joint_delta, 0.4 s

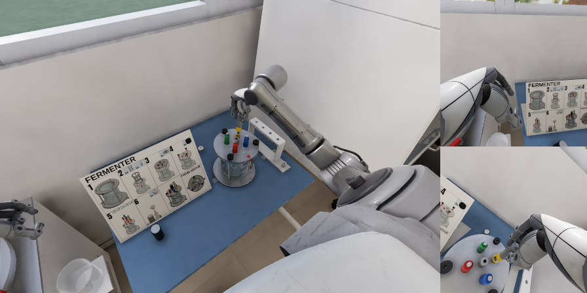R joints 14 43 1 105 41 -79 11, 619 -474 1070, 0 0 -100, 100 7 0, 14, tips 16 33 134, 26 62 135, 6 65 135, -11 46 60. L joints 50 80 -85 134 4 -42 132, 538 203 1123, 12 -56 -82, -98 -21 0, 18, tips 16 -27 122, 18 -75 123, 7 -47 80, -11 -43 71. Torso joints 921. Base. Head -34 48. Camera 121 -44 1618, 55 -37 -75, -56 -83 0

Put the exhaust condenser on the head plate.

R485486493493481531493486t500527490i497488496m499484493r500499501 L500500500500500500500499t500500500i500500500m500500500r500499500 B500500500 E500500
